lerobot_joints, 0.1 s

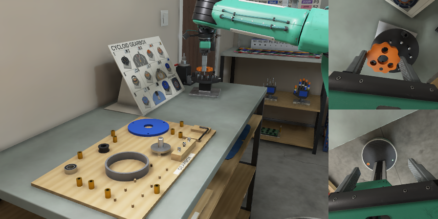R joints 142 42 -100 125 -44 89 -100, 347 -140 377, 0 1 -100, 0 -100 -1, 110. L joints 100 6 -103 69 -77 83 -89, 666 -38 138, 0 0 -100, 50 -87 0, 74. Torso joints 619. Base. Camera -23 1126 403, 59 -74 -33, -78 -62 0
{"right_j1.pos": 142.3, "right_j2.pos": 41.9, "right_j3.pos": -99.8, "right_j4.pos": 125.3, "right_j5.pos": -43.8, "right_j6.pos": 89.4, "right_j7.pos": -100.1, "right_grip.pos": 100, "left_j1.pos": 99.7, "left_j2.pos": 6.2, "left_j3.pos": -102.9, "left_j4.pos": 68.8, "left_j5.pos": -76.7, "left_j6.pos": 82.7, "left_j7.pos": -89.4, "left_grip.pos": 67, "t1.pos": 618.6, "forward.pos": 0.0, "left.pos": 0.0, "turn_left.pos": 0.0}

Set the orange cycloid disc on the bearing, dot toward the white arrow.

{"right_j1.pos": 142.3, "right_j2.pos": 41.9, "right_j3.pos": -99.8, "right_j4.pos": 125.3, "right_j5.pos": -43.8, "right_j6.pos": 89.4, "right_j7.pos": -100.1, "right_grip.pos": 100, "left_j1.pos": 98.4, "left_j2.pos": 2.0, "left_j3.pos": -102.3, "left_j4.pos": 63.5, "left_j5.pos": -77.2, "left_j6.pos": 83.4, "left_j7.pos": -97.1, "left_grip.pos": 58, "t1.pos": 618.6, "forward.pos": -0.1, "left.pos": 0.0, "turn_left.pos": 0.0}
